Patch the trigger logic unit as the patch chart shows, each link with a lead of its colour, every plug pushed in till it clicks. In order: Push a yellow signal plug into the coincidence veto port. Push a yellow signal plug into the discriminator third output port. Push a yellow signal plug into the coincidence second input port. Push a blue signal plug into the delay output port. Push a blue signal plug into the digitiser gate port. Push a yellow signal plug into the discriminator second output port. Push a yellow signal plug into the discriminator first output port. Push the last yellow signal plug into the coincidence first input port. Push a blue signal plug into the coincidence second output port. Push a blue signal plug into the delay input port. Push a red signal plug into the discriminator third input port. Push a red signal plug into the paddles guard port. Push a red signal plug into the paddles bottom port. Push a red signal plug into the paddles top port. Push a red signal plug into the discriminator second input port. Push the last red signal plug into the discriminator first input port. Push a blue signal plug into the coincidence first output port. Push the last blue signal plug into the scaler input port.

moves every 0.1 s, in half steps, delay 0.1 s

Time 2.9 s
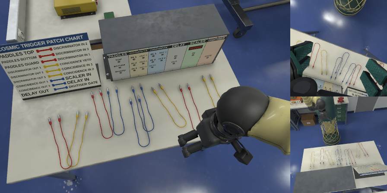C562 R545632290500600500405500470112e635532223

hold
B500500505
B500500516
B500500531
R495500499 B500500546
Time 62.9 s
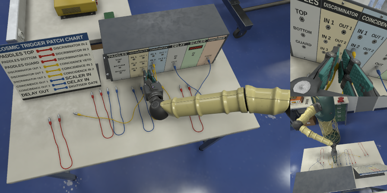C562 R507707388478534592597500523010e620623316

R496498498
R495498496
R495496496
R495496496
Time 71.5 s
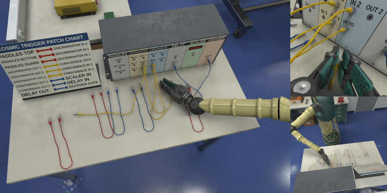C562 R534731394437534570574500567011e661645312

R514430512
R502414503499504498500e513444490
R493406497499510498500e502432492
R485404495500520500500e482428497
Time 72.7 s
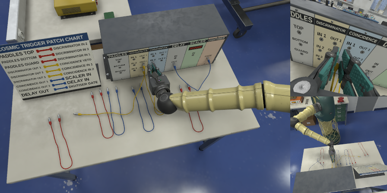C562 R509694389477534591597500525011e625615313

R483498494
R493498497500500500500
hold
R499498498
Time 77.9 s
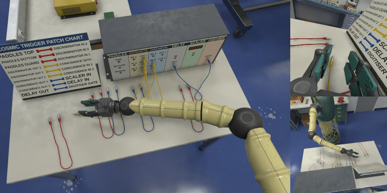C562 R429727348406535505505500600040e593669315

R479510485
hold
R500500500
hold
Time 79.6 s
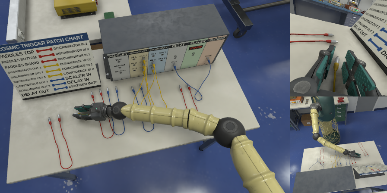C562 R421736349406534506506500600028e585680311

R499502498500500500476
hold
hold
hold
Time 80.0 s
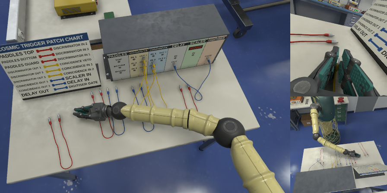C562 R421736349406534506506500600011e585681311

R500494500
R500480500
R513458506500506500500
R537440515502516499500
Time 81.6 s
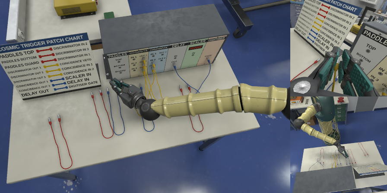C562 R476695371437534570574501567011e616616314

R596468543501538497500
R596468540502538499500
R597470542500538500500
R596478543500538500500
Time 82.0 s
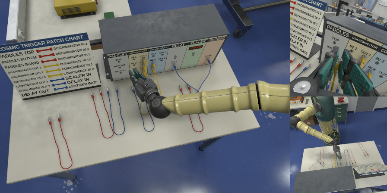C562 R497689381458534584590500544011e625611312

R593492542500536500500
R587516541500528500500
R573530533501520497500
R551532523
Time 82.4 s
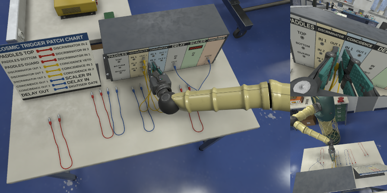C562 R516691389477534591597500525011e632613312

R523522512
R507510503
hold
R499498498
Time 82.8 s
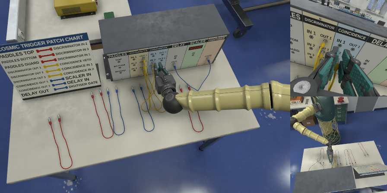C562 R520694391478534591597499524011e634615313

R502498499
R499498510
R492498533
R486500550
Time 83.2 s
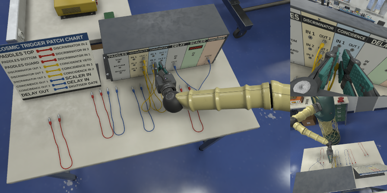C562 R519694394478534591597499524011e633615313

R486500550
R488498542501500502500
R492496530
R494496522
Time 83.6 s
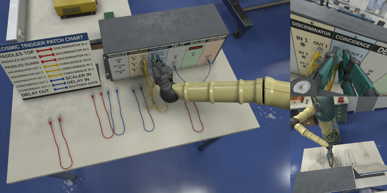C562 R517694404478534592597500523011e628617314

R493496520e486496499
R494498517
R494498517
hold
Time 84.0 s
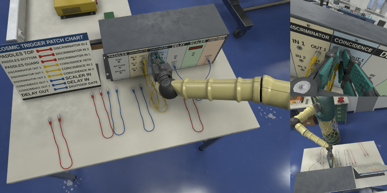C562 R516694407478535591597500523011e626616314

hold
R499498505
R500498500
R501498495
hold
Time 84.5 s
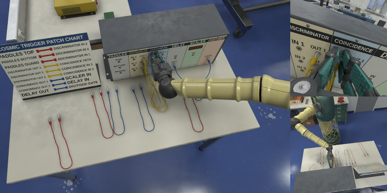C562 R516694407478534591597500524011e626616314

hold
R502498496499500498515
hold
hold
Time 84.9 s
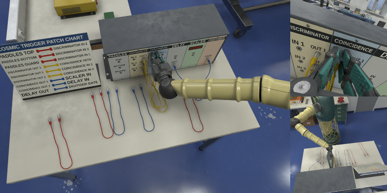C562 R516694407478534591597500524024e627616314

R498500497
R497494495
R498484489
R500472477
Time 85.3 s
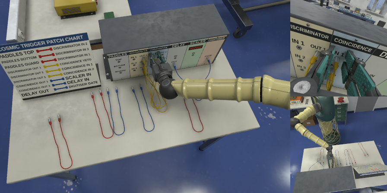C562 R516693406478534591597500524026e627615313

R498464457
R484466442500498500474
R458480434500496500500
R436498440
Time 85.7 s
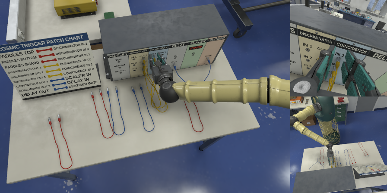C562 R514687396477534591597500525018e628611312

R422518456500496500500
R429540475
R451568485500496500500
R472588489
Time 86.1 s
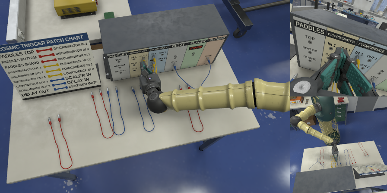C562 R499693388475534591596500527000e615614313

R483600491500494500500
R486602492
R489602493500496500500
R496594493501496502500e475552508
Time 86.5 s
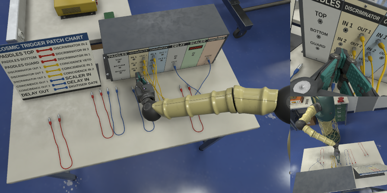C562 R496712386472534590595500530000e609623315

R508584498
R518562503500498500500
R525532506
R524508505500500500536
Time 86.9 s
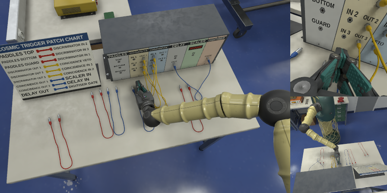C562 R498731387470534589595500532000e606634317

hold
hold
hold
R500500500
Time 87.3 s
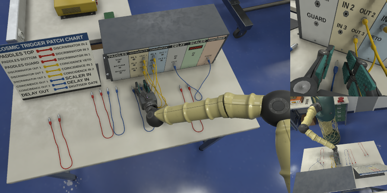C562 R500731387470534589595500532036e608634317

R503498501
hold
R499498498
hold
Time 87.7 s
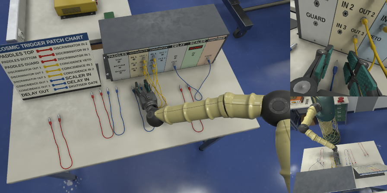C562 R500731387470534589595500532036e608634317

hold
hold
R499504503500502500492
R500510504500504500500
R500516504500504500500
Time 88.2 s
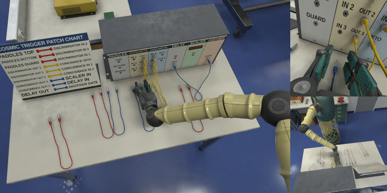C562 R500731387471534589595500531035e607635317

R500520504500504500500
R499518503
R497512499
hold
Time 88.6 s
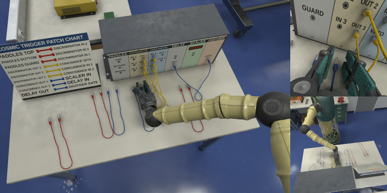C562 R500736389473534590596500528028e605638317

hold
hold
R500502500500500500472
hold
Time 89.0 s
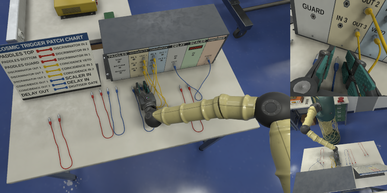C562 R500736389473534590596500528027e605638317

hold
R499500498
R499498498
R493490497
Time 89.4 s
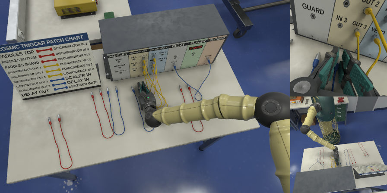C562 R500736389473534590596500528010e605638317

R485478495
R473460490
R469446491
R480428493
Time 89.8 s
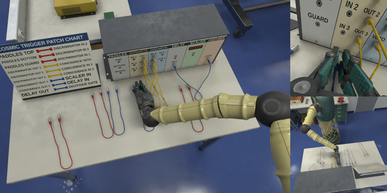C562 R495729387473534590596500529010e603634317

R493414497
R503400501e527438491
R507394500e531434489
R507390500500502500500
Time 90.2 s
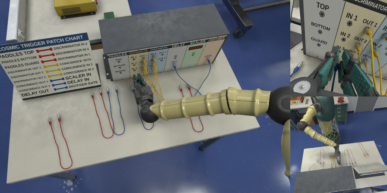C562 R495711387473534590596500529010e607625316

R514392501500504500500
R536408506
R561428513500502500500
R586460519500502500500
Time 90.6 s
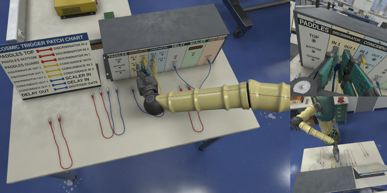C562 R503688388475534591596500527010e621611312

R601488521500504500500
R600518520
R589538517500502500500
R565566512
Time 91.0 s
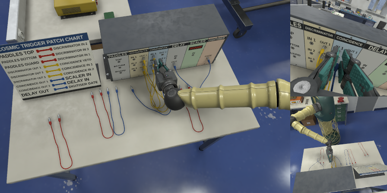C562 R524690393476534591597500525010e640614312

R544584507500502500500
R526574505
R515550502500502500500
R506522499
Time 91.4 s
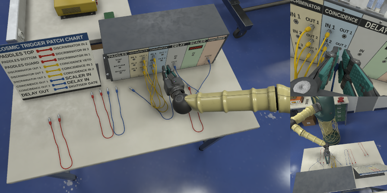C562 R531706394477534591597501524010e642622313

hold
hold
hold
R497498499
hold
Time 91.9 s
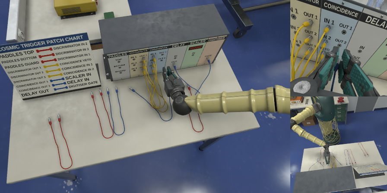C562 R531707394478534591597500524010e642622313

R496498505
R492498526
R490500546
R489500551
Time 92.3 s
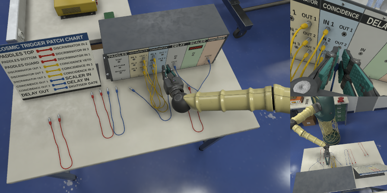C562 R530706398478534591597500523010e640622314

R490500546
R492498533
R493496523
R495498519502500499500e482496501
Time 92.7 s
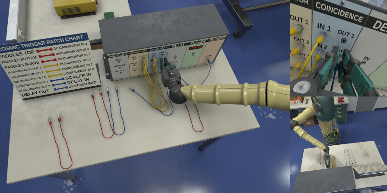C562 R528707408478535591597500523010e635623315

R494498517
R494498517
R496498516
hold
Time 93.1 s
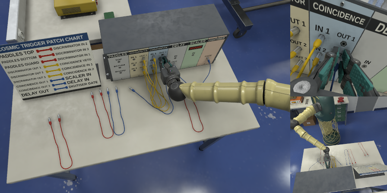C562 R528706410478535591597500523010e633622315

R498500508
R498500501
R500500496
hold
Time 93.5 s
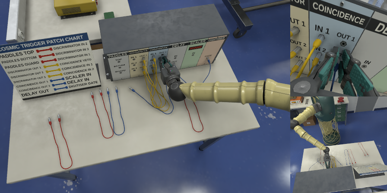C562 R528706410478534591597500523010e633623315

R500500496
hold
hold
hold
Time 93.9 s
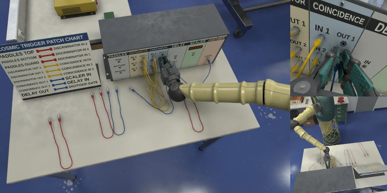C562 R528707410478534592597500523010e633623315

R500498496
R500498496500500500515
hold
hold
hold
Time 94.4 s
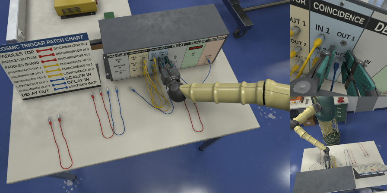C562 R528706409478534592597500523026e633623315

R500496496
R501484490
R502466480500498500500
R499444463500496500500
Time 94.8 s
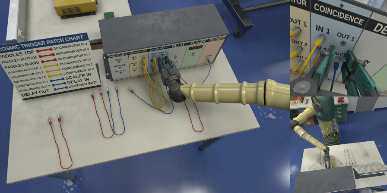C562 R528705408478534592597500523026e634622315

R493432449499492498514
R477428442499488498500
R454436442500484500500
R425460452500484500500
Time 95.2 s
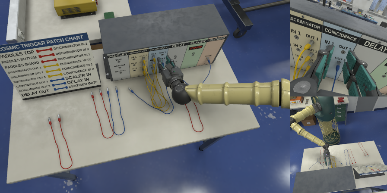C562 R525690397471534589595500531040e642613311

R405484461500482500500
R401506463500482500500
R413526463500482500500
R434558467500482500500
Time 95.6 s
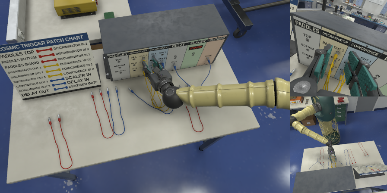C562 R505688388460534585590500543040e630612312

R451584473500482500500
R467604480500482500500
R474608483501482502500e477564516
R478610483501484502500
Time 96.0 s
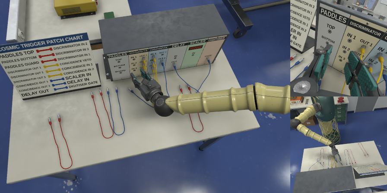C562 R496704383451535580585499553040e624621315

R482600485500488500500
R486580488500492500500
R490554492
R497526495500498500500
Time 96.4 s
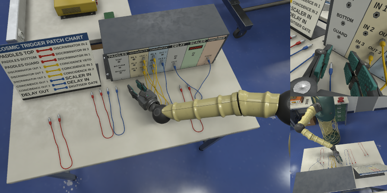C562 R491726380444534575580500560040e618636318

R501506497
hold
hold
R492508507500502500492
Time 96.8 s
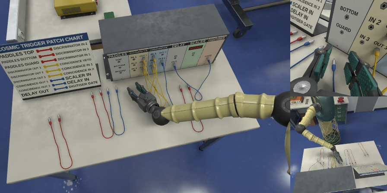C562 R491728380443534575580500561040e618636318

R485516514500504500500
R483526515500504500500
R488530514500504500500
R493526509
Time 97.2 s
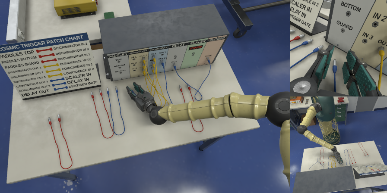C562 R488733383445534576581500559032e612640318

R497518502
hold
hold
hold
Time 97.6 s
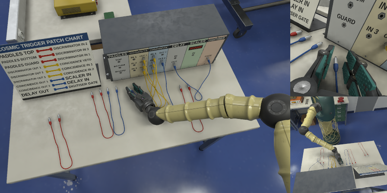C562 R488736384445534577581500558032e611642318

R499500498500500500490
R499500498500500500490
R499500498500500500490
R499500498500500500478
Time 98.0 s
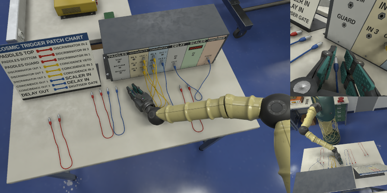C562 R488736384446534577582500558021e611642318

hold
R500500500
R500498500
R502486499
